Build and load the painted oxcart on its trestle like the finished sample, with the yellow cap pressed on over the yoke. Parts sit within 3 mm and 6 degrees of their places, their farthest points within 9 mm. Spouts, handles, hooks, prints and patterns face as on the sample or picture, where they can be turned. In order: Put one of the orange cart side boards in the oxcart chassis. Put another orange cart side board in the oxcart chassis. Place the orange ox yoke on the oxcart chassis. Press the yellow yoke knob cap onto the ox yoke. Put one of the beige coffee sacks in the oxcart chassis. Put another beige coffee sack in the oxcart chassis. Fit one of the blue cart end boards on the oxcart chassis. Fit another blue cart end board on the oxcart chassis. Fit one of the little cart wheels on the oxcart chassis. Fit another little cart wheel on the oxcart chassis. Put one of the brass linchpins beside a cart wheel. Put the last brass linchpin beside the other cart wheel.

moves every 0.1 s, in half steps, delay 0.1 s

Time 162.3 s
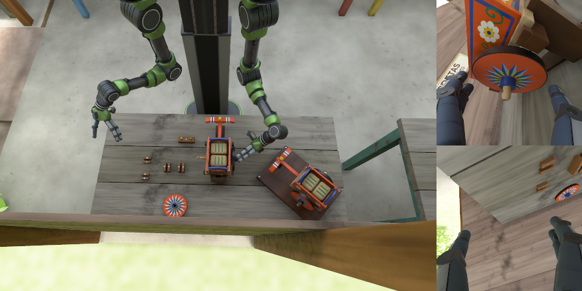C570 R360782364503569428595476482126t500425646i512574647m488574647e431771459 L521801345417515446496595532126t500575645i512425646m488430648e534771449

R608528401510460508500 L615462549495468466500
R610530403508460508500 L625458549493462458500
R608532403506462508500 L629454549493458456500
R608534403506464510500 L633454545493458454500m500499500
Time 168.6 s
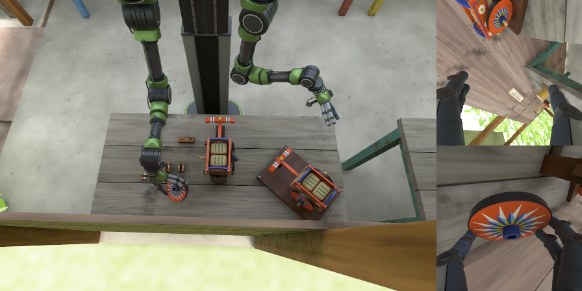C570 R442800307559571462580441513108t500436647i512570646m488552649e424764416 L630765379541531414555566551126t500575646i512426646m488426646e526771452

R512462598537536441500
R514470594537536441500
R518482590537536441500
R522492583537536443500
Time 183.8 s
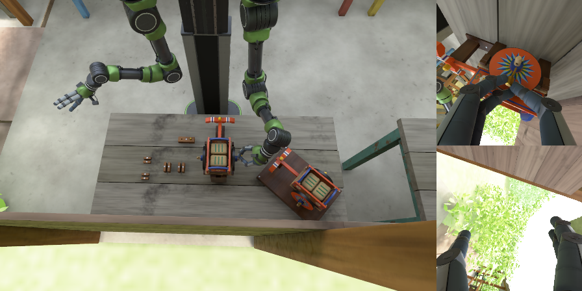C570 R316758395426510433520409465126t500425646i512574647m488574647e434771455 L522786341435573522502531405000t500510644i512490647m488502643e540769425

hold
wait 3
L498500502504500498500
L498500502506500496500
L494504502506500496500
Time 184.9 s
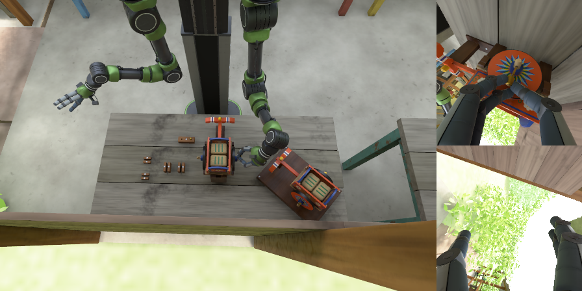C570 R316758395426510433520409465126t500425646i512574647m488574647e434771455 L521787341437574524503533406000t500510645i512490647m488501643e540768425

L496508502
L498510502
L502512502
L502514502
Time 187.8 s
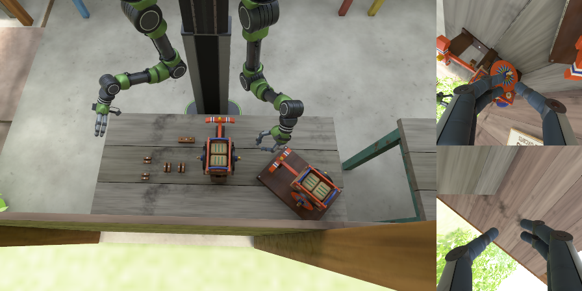C570 R355770365488528405561427470032t500475646i512525647m488524647e438770462 L549777353440579484555526421017t500517645i512483647m488484646e538771442

R603510459514450516500t500504500i500496500m500496500 L629510559494442490500
R605508463514448516500i500495500 L629512559496442490500
R607508467512448516500i500496500m500496500 L628514561496442490500
R607506471512448516500t500506498i500495499m500495499 L628514561496442490500
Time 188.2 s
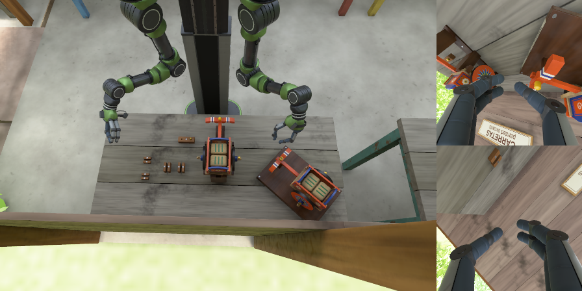C570 R372772358511537408573434483022t500481645i512520647m488520647e436770464 L570778361452580464579521442017t500517645i512483647m488484646e534771449

R609506477512450518500t500501500i500498500m500498500 L626514563496440490500
R610504483510448518500 L626512565496440490500
R610504491510448518500 L622510569496438490500
R612506497508448518500 L620510571496438490500
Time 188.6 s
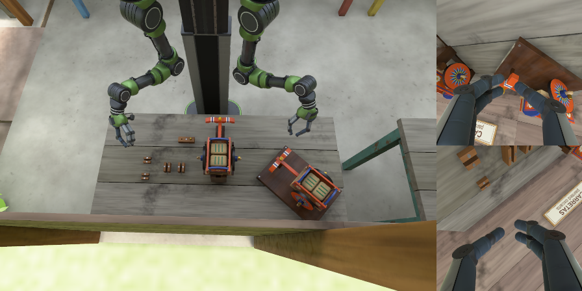C570 R390774354532545417582443501017t500483645i512517646m488517646e434770465 L590780370470581449594516471017t500517645i512483647m488484646e530771451

R612508505508448518500t500499500 L616508573496438490500
R610512511508448518500 L608506573494438490500
R608514517506450518500 L586502562496448492500
R607518523506450518500 L563502548498460494500
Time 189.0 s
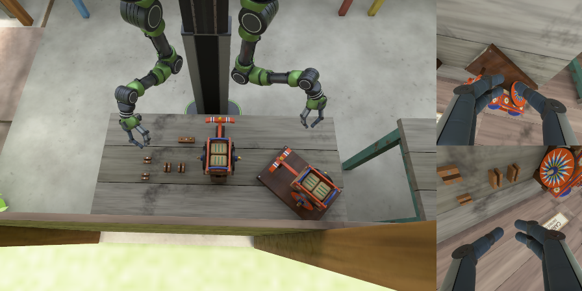C570 R409775354549553431584451522018t500482646i512517647m488517647e433770467 L609781381493580440599511504017t500517645i512483647m488484646e527771452

R605524529504452518500 L537500529
R603530534504452518500 L518500516500488496500
R599538540504454518500
R593546544502456516500
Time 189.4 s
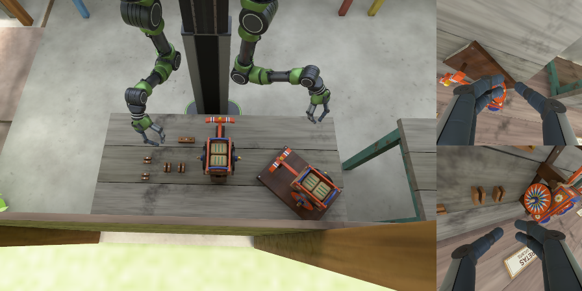C570 R426779359560561448580458543018t500482646i512517647m488517647e431769472 L618781387505579439597509520017t500517645i512483647m488484646e527771452

R587554548502458514500
R581560548502462514500
R577566548502466512500
R571568546500468512500
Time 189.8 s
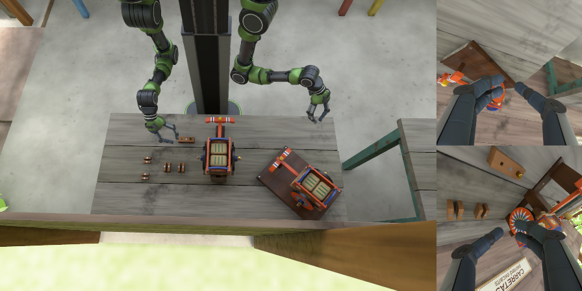C570 R441788366564567464572464560018t500482646i512517647m488517647e428767479 L618781387507579440597508521017t500517645i512483647m488484646e526771452

R565570544500472510500
R557566539500474508500
R545556533500480506500
R533542523500486504500
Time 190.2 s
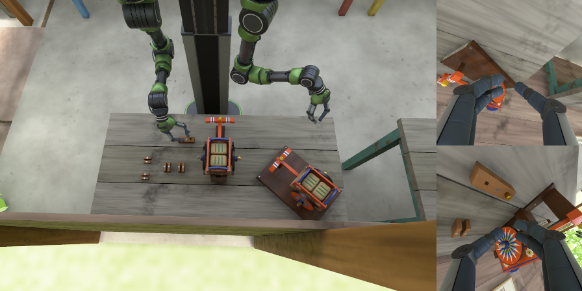C570 R452799373565572475563468571018t500482646i512517647m488517647e423765485 L618781387507579440597508521017t500517645i512483647m488484646e526771452

R520524516500492502500
R510512508
hold
hold
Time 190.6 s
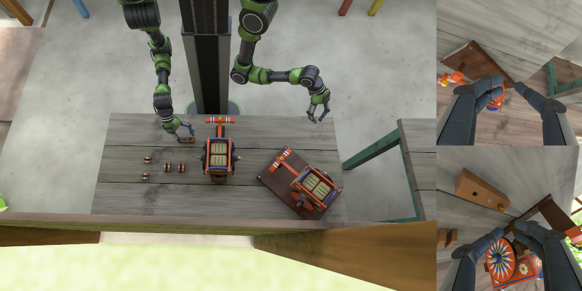C570 R456804376565573479559469575018t500482646i512517647m488517647e420765486 L618781387507579440597508521017t500517645i512483647m488484646e526771452

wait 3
R498498500 L498500500
R496500500
hold
R498500500
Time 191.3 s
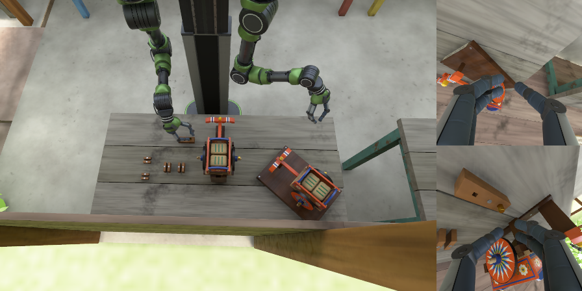C570 R456804376565573479559469575018t500482646i512517647m488517647e420765486 L618781387507579439597508521017t500517645i512483647m488484646e526771452

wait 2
R498508502
R498520502
R498534502500500502500
R498542500
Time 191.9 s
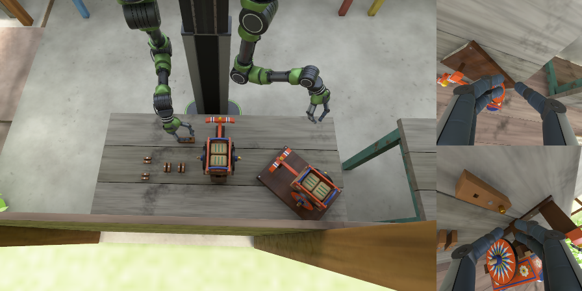C570 R456805376565573479559469575018t500482646i512517647m488517647e421765487 L618781387507579439597508521017t500517645i512483647m488484646e526771452

R498542500
R500534500
R500522502
hold
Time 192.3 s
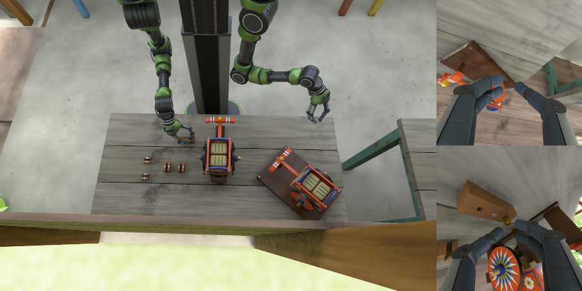C570 R456812376565573479559470575018t500482646i512517647m488517647e420765486 L618781387507579440597508521017t500517645i512483647m488484646e526771452

hold
hold
hold
R498504500500500498500t500505500i500495500m500495500
R498506500
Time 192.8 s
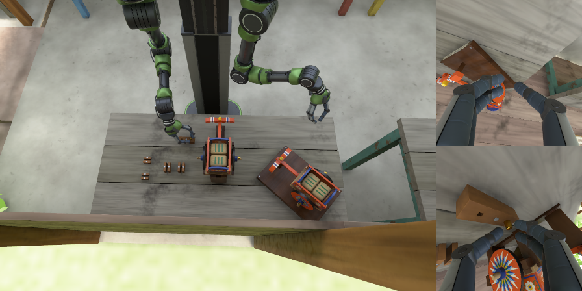C570 R456813376565573479559470575018t500482646i512517647m488517647e420765487 L618781387507579439597508521017t500517645i512483647m488484646e526771452

Rt500505500i500495500m500495500
Rt500505500i500495500m500495500
Rt500501500i500495500m500495500
Ri500499500m500495500
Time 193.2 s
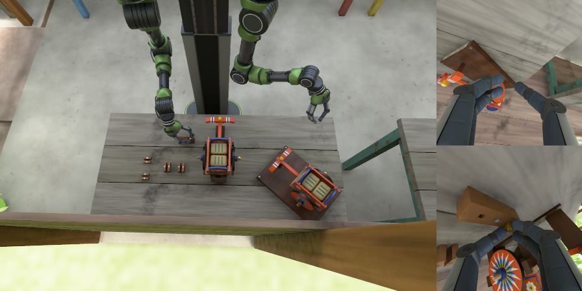C570 R456814376565573479559469575007t500487646i512512647m488511647e421765487 L618781387507579440597508521017t500517645i512483647m488484646e526771452

Rm500495500
Rt500507497i500495498m500497498
Rt500516493i500488495m500491495
Rt500524488i500481491m500486492
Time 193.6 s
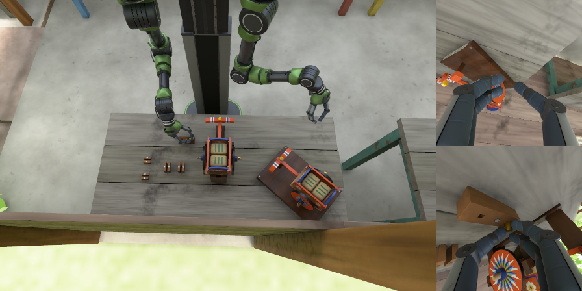C570 R456814376565573479559469575004t500487646i512512647m488505646e421765487 L618781387507579440597508521017t500517645i512483647m488484646e526771452

Rt500525486i500480490m500487493 L498498502
Ri500480491m500492496
hold
Rt500519490i500479491
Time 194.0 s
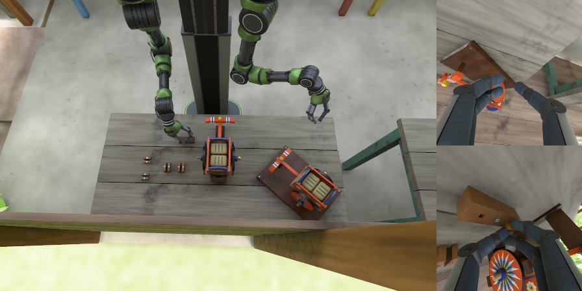C570 R456814376565573479559469575000t500492643i512511647m488496641e421765486 L618781387507579440597508521017t500517645i512483647m488484646e526771452

Rt500516492i500480491m500497499
Rt500511496i500484494m500501501
R500498500t500509496i500486494m500502501
R500488500t500511495i500484493m500500501
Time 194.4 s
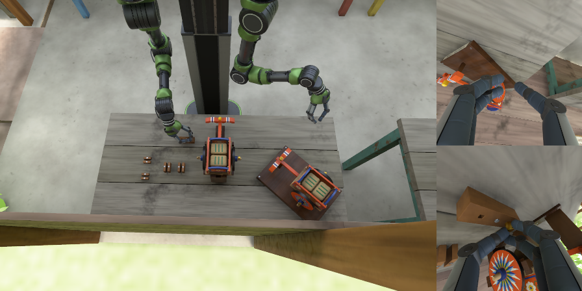C570 R456814376565573479559469575000t500492644i512512647m488498642e421765487 L618781387507579439597508521017t500517645i512483647m488484646e526771452

R500470500t500510495i500485493m500500501
R502446496500496500500t500507497i500487495m500502501
R506426488500490500500
R515410468500476500500
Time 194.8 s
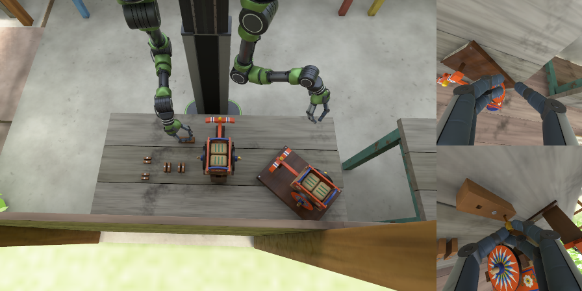C570 R456809376565573480558469575000t500491644i512512647m488499642e421765486 L618781387507579439597508521017t500517645i512483647m488484646e526771452

R525402445500460500500
R532402423500448500500
R538406407500442500500
R540414397500438500500
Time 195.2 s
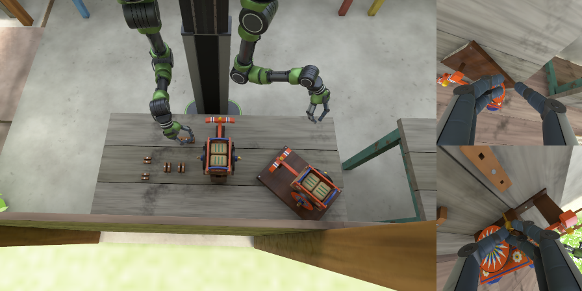C570 R460794367568573494541469586000t500491644i512512647m488499642e423769472 L618781387507579439597508521017t500517645i512483647m488484646e526771452

R539424393500438500500
R535448391500436500500
R532476399500438500500
R520504425498452498500
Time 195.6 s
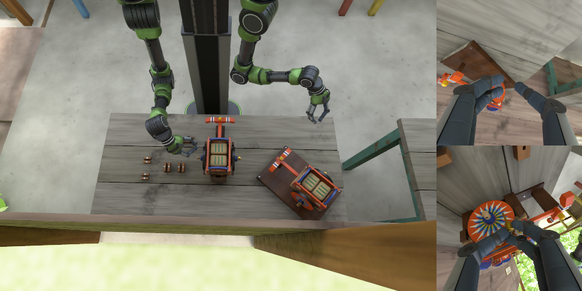C570 R467784350566573518509469594000t500491644i512512647m488499642e425771440 L618781387507579440597508521017t500517645i512483647m488484646e526771452

R511520456498470498500t500508497i500486494
R504522482t500510496i500484493m500499500
Rt500507497i500487494m500502501
hold
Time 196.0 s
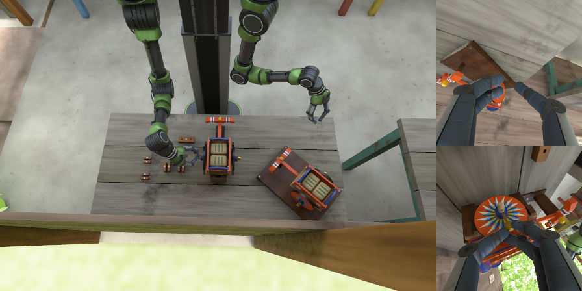C570 R469786343562573529492469595000t500491644i512512647m488499642e426768425 L618781387507579440597508521017t500517645i512483647m488484646e526771452

Rm500502501
hold
hold
hold
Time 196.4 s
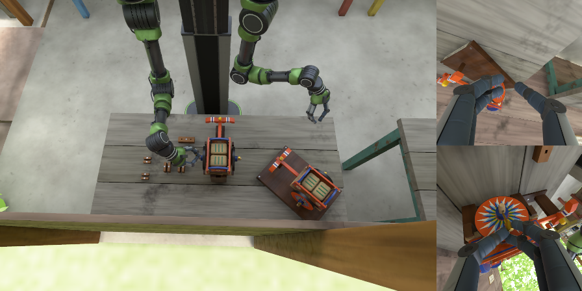C570 R469787343562573529492469595000t500491644i512512647m488499642e426768425 L618781387507579440597508521017t500517645i512483647m488484646e526771452

R500500504504500502500
R500502504508500502500
R502504502508500502500
R506508502
R508508502
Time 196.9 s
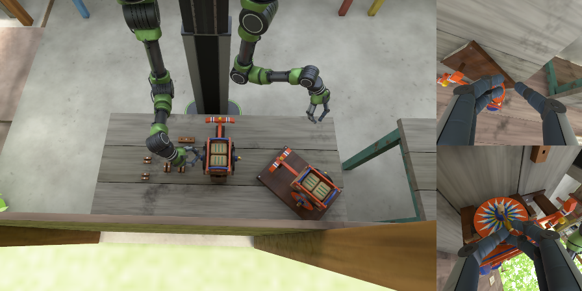C570 R469787343562572531493466594000t500491644i512512647m488499642e427767424 L618781387507579440597508521017t500517645i512483647m488484646e526771452

R510508504
R508508504
R504508504
R500510502
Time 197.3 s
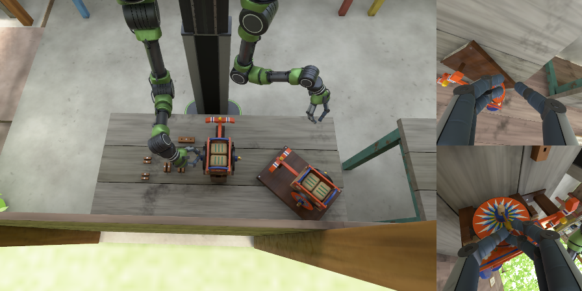C570 R470789343561572532493465594000t500491644i512512647m488499642e427767424 L618781387507579440597508521017t500517645i512483647m488484646e526771452

R496512502
R496512502
R496514502
R498514502t500506498i500486494
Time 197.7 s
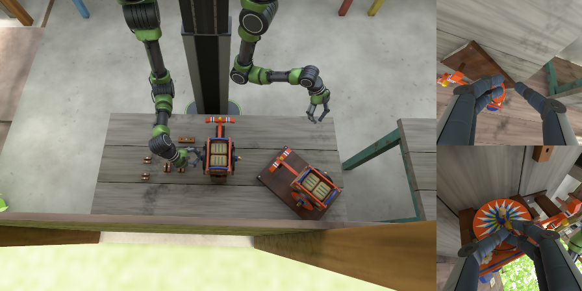C570 R470791343561572532493465594000t500491644i512512647m488499642e427767425 L618781387507579440597508521017t500517645i512483647m488484646e526771452

R498514502
R500514502
R500512502
hold
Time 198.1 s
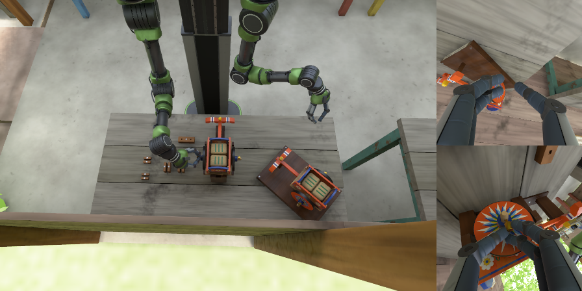C570 R470793343562572531493465594000t500490645i512511647m488500642e427768425 L618781387507579440597508521017t500517645i512483647m488484646e526771452

hold
R498500502
hold
hold
